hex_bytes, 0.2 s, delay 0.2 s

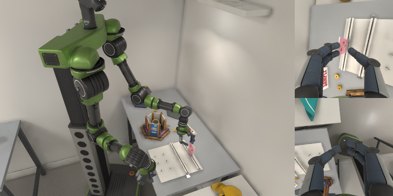R -6 964 542, -11 99 -3, -94 -11 -33, 16, tips 0 -17 145, 12 16 146, -12 16 147. L 296 1024 847, 44 87 -22, -86 34 -37, 20, tips 0 19 145, 12 -18 146, -12 -18 147. Base. Camera 2020, 0 60 80, 100 -1 0

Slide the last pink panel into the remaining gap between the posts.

800800800800800800DF3800800800800800800800800800800800800800800800D77800800800800800800800800800800800800
